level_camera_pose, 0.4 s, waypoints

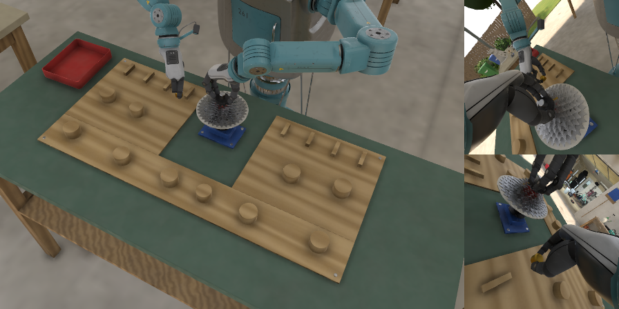R -147 887 937, 0 100 0, 13 0 -99, 9, tips 15 30 124, 15 63 125, 7 45 63. L -13 814 842, -1 100 1, 84 1 -55, 33, tips 16 -23 124, 24 -71 125, 6 -72 125. Base. Camera 960, 1 79 62, 100 -2 0
R463722484500600500513500401009t500500500i500500500m500500500 L497703460499600501584501445033t500500500i500500500m500500500 B500500500

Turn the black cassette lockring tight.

R463722484500600500513500401000t502517495i503483494 L497703460500600502512502401019t499490498i499504499m500505499
